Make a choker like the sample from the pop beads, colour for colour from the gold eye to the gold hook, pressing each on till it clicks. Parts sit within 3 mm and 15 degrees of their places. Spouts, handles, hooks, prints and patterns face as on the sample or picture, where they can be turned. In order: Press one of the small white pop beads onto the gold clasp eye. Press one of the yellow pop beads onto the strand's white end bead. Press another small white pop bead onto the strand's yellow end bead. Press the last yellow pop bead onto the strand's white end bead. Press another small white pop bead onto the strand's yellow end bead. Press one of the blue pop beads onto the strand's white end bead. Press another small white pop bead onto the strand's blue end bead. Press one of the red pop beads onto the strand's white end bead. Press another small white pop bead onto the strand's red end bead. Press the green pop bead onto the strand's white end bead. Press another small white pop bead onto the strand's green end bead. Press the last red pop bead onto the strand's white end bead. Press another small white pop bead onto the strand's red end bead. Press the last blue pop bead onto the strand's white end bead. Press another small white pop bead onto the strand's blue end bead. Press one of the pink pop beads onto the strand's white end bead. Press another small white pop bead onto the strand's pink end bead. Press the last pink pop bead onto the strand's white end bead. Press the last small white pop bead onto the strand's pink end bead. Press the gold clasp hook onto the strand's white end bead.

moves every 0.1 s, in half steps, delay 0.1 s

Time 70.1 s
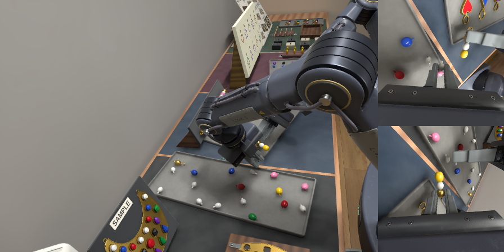C532 R531640432438571466438429466015e627564490 L531640411549583525571445544012e546549347

L567496511520504475500
L535496519511502485500
L508498523
L496500522502500498500
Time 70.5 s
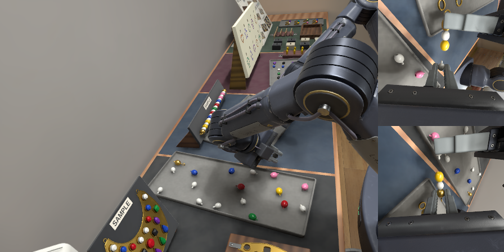C532 R531640432438571466438429466015e627564490 L542639414562571534562430535012e544550344

L495500514
L497498508
hold
L500498500
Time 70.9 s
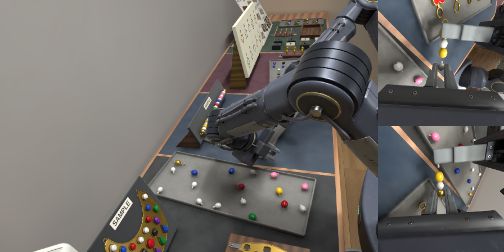C532 R531640432438571466438429466015e627564490 L541639417562571534562429534012e543552346

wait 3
L502500502
L500500506
L499500508
L497498508
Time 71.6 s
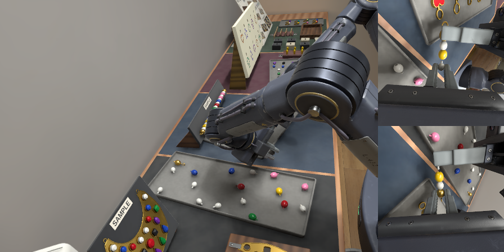C532 R531640432438571466438429466015e627564490 L541640418562571534562429534012e542552347

L497498508
L495498508
R504500494 L497498510
R507500488 L497498510
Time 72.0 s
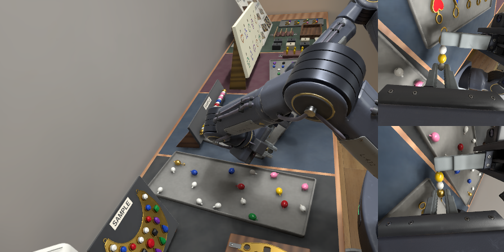C532 R531640432438571466438429466015e627564490 L540640420562571534562429534012e542553348

R507500482 L495498514
R508500476 L491496517
R512500471 L490496521
R515500465 L490494523
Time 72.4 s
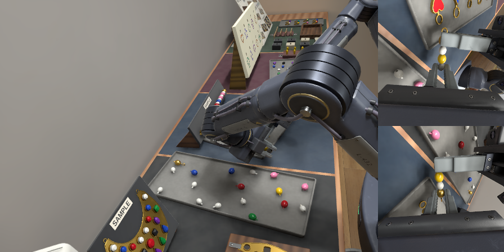C532 R531640433437571469438429466015e627561487 L540640420564571531562429535013e541554349

L488494523
hold
hold
R510500475 L491496513
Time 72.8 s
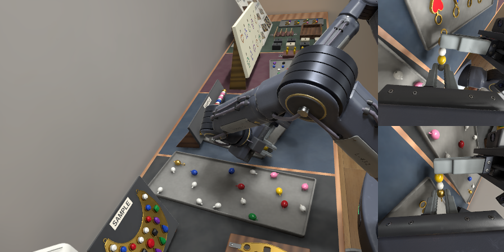C532 R531640433436571470438429466015e627559485 L540640421564570530562429535012e540554350

R507500482 L496496504
R505498488 L498498500
R502498494 L500498496
R502500498 L498498496
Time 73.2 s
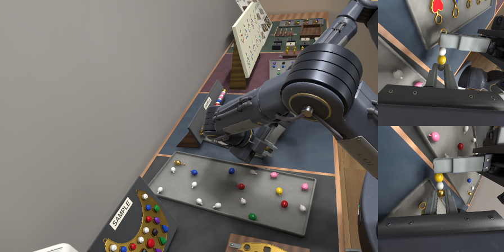C532 R531640432437571467438429466015e627562488 L540640420563571533562429534012e541553349

hold
R502500500 L500500496
hold
hold
hold
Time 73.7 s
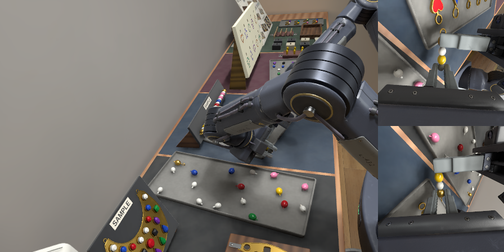C532 R531640432438570466438429466015e627564489 L540640420562571534562429534012e541553348

L500498498500500500511
hold
hold
hold
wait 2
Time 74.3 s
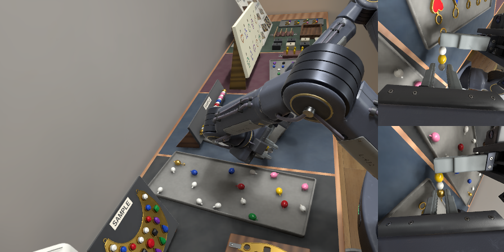C532 R531640432438571466438429466015e627564489 L540640420562571534562429534023e541553348

L500498496
L500496494
L499492488
L497488482
L498486476494494500500
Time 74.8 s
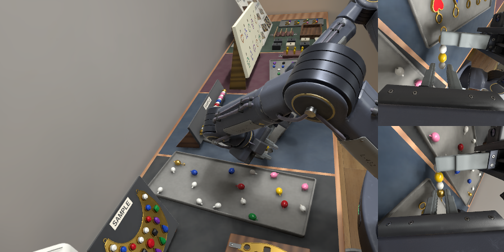C532 R531640432438571466438429466015e627564489 L540639419562571534562429534023e542552347

L498488474486486499500
R504498500 L500492474474476498500
R506498500498502496500 L500498476464464499500
R518500501497508488500 L500502478456454499500
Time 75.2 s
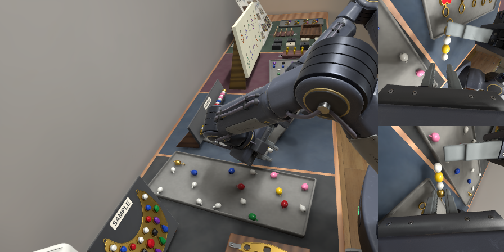C532 R531640432438571466438429466015e627564489 L539637414560573533557433546023e545549345

R532500504496518478500 L500504478454446499500
R546500505494526468500 L500504476454444499500
R556500508495532462500 L500504476456442501500
R562502508495536458500 L500504476458442503500
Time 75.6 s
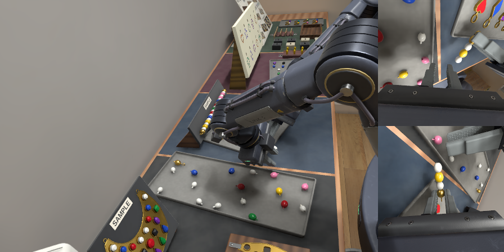C532 R536640433445578470425438475015e629561487 L539638409550582528533452581023e552545345

R566502509497538458500 L500504476460440503500
R566502509499540458500 L500502476462438503500
R566502509501540460500 L500504476464436505500
R562502508503542462500 L500504476466436506500
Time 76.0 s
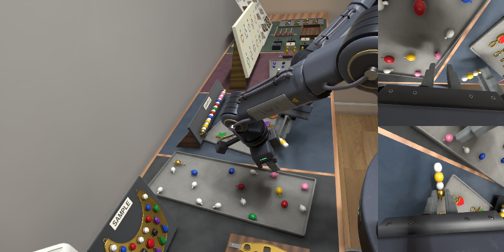C532 R549641436464591481407463500015e633553481 L539639405538590521495479598023e559541344

R563502511505544462500 L500504474467434508500
R561502510507542464500 L500502476471434508500
R562504508510542467500 L500502476471432510500
R554512508510536471500 L500504476473432510500
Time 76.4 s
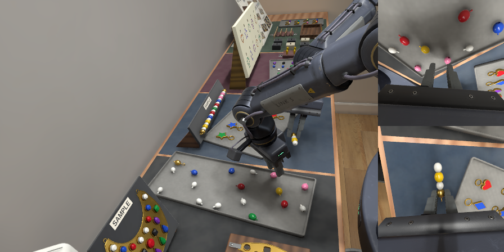C532 R562641438484598492405487527015e633549475 L538640400526595515452499588023e566538344

R542522505510528479500 L500504476477430512500
R528532504505518486500e475510506 L500506476479430515500
R512536501502508494500e475514512 L500506478483432515500
R504532500e477514510 L500506478485434515500
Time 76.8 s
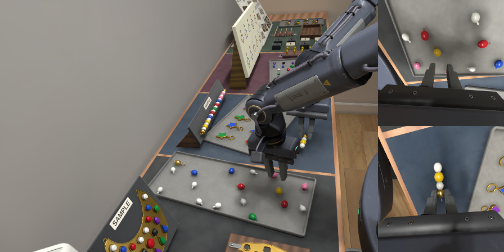C532 R570645439499600500411499546015e630548473 L538641395513599507417507555023e572536343

R500520498e488508505 L501506480489442513500
R502508498500500502510e496504502 L501504484491454511500
L501502490495470508500
L500500494498486504500
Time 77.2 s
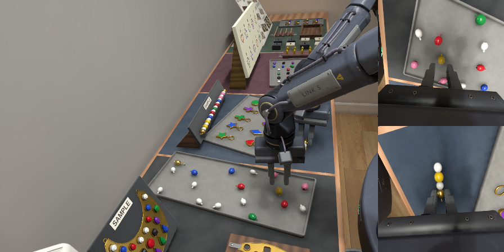C532 R571650439500600500412500547015e627550475 L538642391502600502401501516023e577534344

L502500498
hold
hold
hold
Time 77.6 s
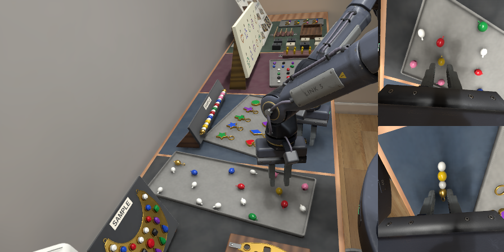C532 R571650439500600500412500547025e627550475 L538642391500600501401500510023e577534344

hold
R498498496496500502500 L500506498
R495496492490500505500 L500516498
R491496487481500511500 L502526498
R489496481473500516500 L502532498
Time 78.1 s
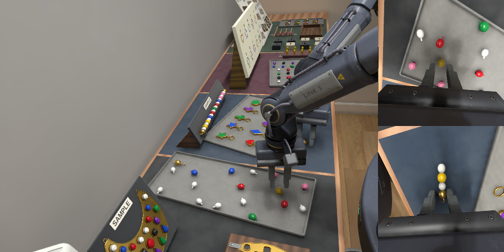C532 R570650438497600495412500547025e628550475 L538645391500600501401500510023e577534345

R487496479467500520500 L502526498
R487494479465500520500 L502514498500500500477
R485496479465500520500
R485496479465500520500
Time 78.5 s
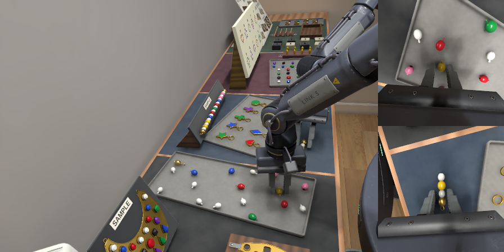C532 R567649434485595472412500548025e635552480 L538649391500600500401500510023e575535349

R487498479467500520500 L500500500
R489498481471500516500
R493500485481500511500
R496502494489500507500
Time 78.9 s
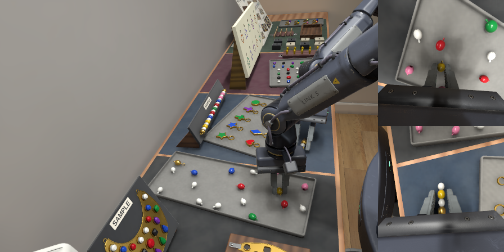C532 R564649431475584452412500547025e640560489 L538649391500600500401500510015e575535349

hold
R500500498
hold
R500498498500500500475
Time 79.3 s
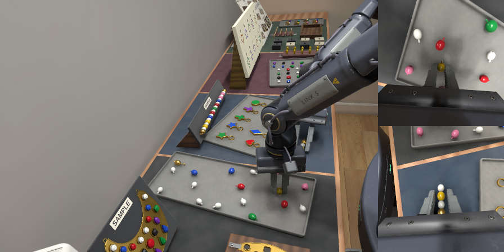C532 R564649430473582450412500547025e640563491 L538649391500600500401500510015e575535349

hold
hold
hold
hold
hold
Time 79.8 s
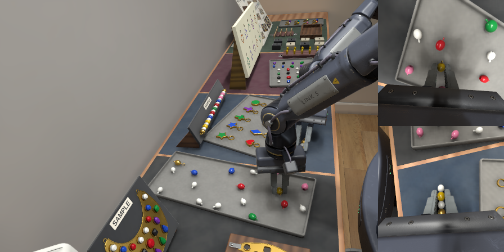C532 R564649430473582450412500547015e640563491 L538649391500600500401500510015e575535349

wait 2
R502500498 L500492498
L500482498
R504500498 L502468498500502500500
R506500496 L504462500500508500500
L506468504500522500500
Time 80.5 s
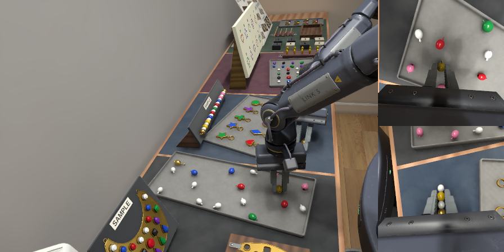C532 R564649430472582450412500548015e641563491 L538646391500600500401500511015e576535347

R506500494 L509480509500536500500
L511490513500554500500
R504500494 L515496515500568500500
L517500517500574500500
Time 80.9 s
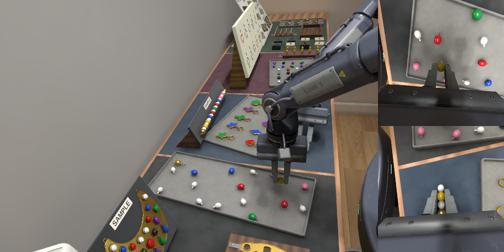C532 R565649430472582450412500548015e641562491 L539641393500600500406500534015e577534343

L519500517502576500500
L517500517502576500500
L517498517500578500500
L517498519500576500500
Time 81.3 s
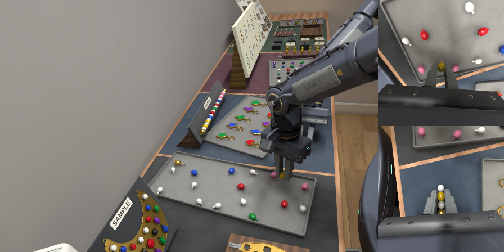C532 R565649429472582450412500548015e641562491 L542641396500600501437499578015e575535343

L519498519500578500500
L517500517502576500500
L517500517502576500500
L517500517502578500500
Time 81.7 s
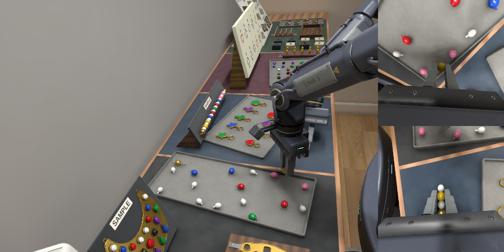C532 R565649429472582450412500548015e641562491 L546641401500600501486499599015e573535344

L517498519500578500500
L517498519500578502500
R502500498 L517498517500578502500
L519500517502578500500
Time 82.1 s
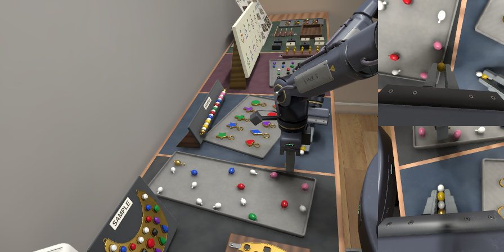C532 R565649429473582450412500548015e641562491 L549641405501600501539499592015e571536345

L517500517502576500500
L517500517502576500500
L517498517500576500500
L517498517500576500500e495504514
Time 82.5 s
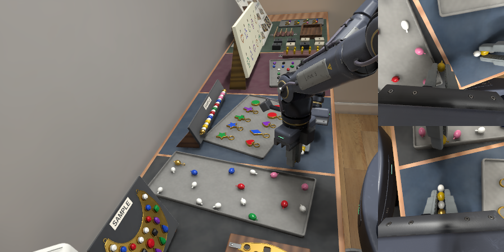C532 R565649429472582450412500548015e641562491 L552642409501600501582499557015e569537347

L517498517502576502500e495504514
L517500517502578502500
L517500517502576502500
L517502517500574500500
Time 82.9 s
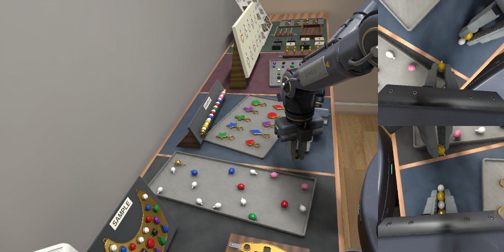C532 R565649429472582450412500548015e641562491 L555641413501600502600499507015e567538349

L517504519500570500500
L515514517502552500500
L513524517502532500500
L511534515500516500500
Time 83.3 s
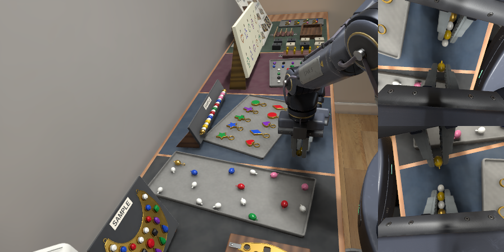C532 R565649429472582450412500548015e641562491 L558643417501600501592500461015e564539352

L509536515500506500500
L507526509
L504514502
L502506500
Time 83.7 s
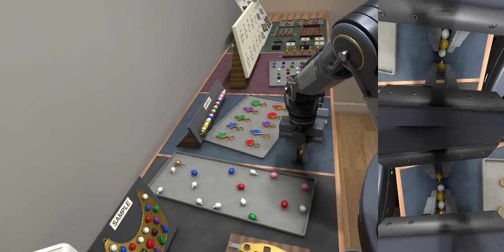C532 R565649429472582449412500547015e641562491 L560650420501600501589499454015e562541358

hold
hold
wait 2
L502498500500498500500
L504498504500496500500
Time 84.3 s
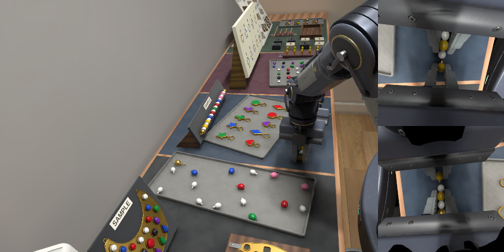C532 R565649429472582450412500548015e641562491 L560650420501600501589500455015e562542359

L504498506
L504500506
L506500506
L508498507
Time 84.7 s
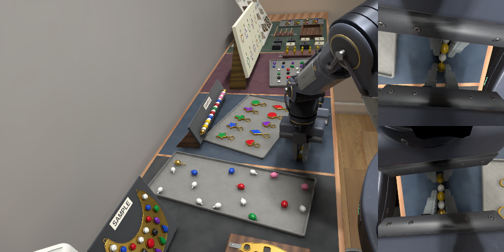C532 R565649429472582450412500548015e641562491 L561650422501600501590499456015e562542360

R498500494 L508498507
R497500490 L507498509
R493500487500500500500 L509498513502500500500
R491500483 L511498517
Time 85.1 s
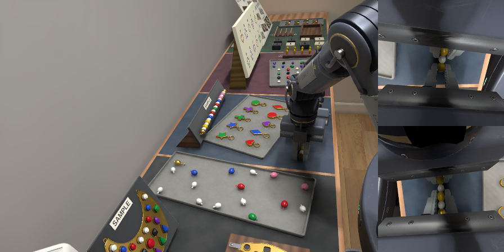C532 R565649429473583450412500547015e641562491 L561650422501600500590499456015e562542361

R489500479 L513498519
R488500475 L514498523
hold
hold
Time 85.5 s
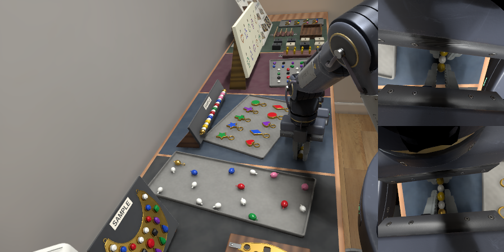C532 R565649429474583451412500547015e640561490 L561650422500600499590499456015e563542362

hold
R493500483 L511498517
R497500490 L507498511
R498500494 L506498504
R500500498 L502498500
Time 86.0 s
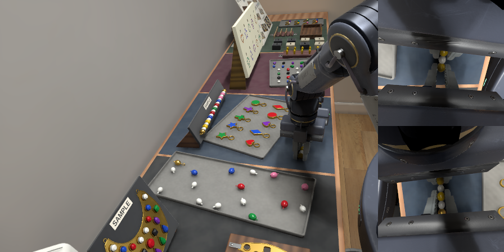C532 R565649429473582450412500547015e641562491 L561650422500600500590500456015e563542362

L502498498
L500498498
hold
hold
hold
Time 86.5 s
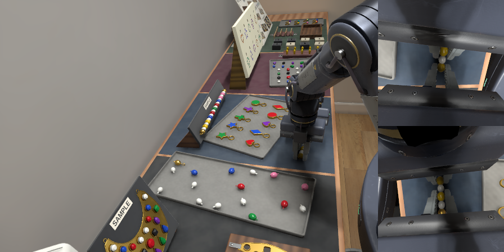C532 R565649429473582449412500547015e641562491 L561650422501600501590500456015e562542361

hold
L498498496
hold
R502500498
L500498498
hold
L500498498500500500510
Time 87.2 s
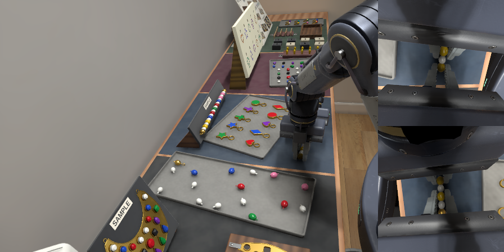C532 R565649429473582449412500547015e641562491 L561650422501600502590500456015e562542361

L500498498500500500507
hold
hold
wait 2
L500498498
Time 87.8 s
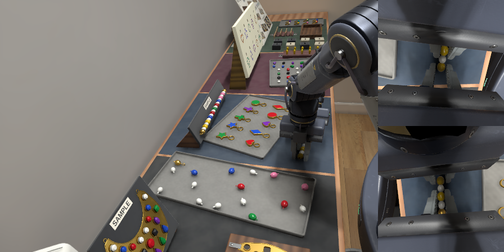C532 R565649429473582449412500547015e641562491 L561650422501600501590500456022e562542361

L500490498
L500478494
L497464488
L489458481500498500500
L474466472500492500500
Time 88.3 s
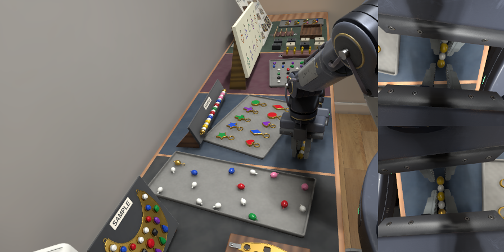C532 R565649429473582449412500547015e641562491 L561646421501600502590500456022e563541357

L461478461498488500500
L441490450496480500500
L426496441496474500500
L420498436496470502500
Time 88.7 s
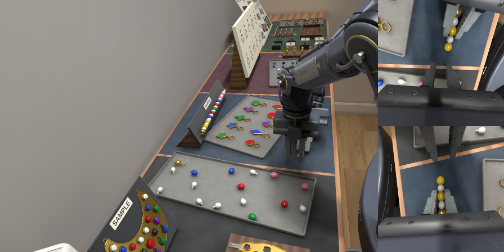C532 R565649429473582449412500547015e641562491 L553641414501600500593499464022e563539349

L417500432496470502500
L416500434494470502500
L418500436494470502500
L418500436496470502500
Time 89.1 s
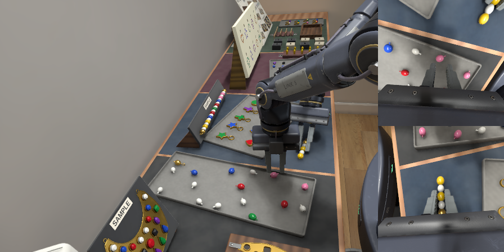C532 R565649429473582450412500547015e641562491 L536641401501600498599499484022e562539342

L418502436496470502500
L426502441496474502500
L439502452496478502500
L458502467498484502500
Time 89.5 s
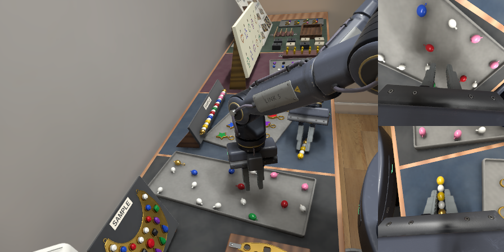C532 R565649429473582450412500547015e641562491 L520642388501600495600499505022e559540339

L477502480498490502500
hold
hold
hold
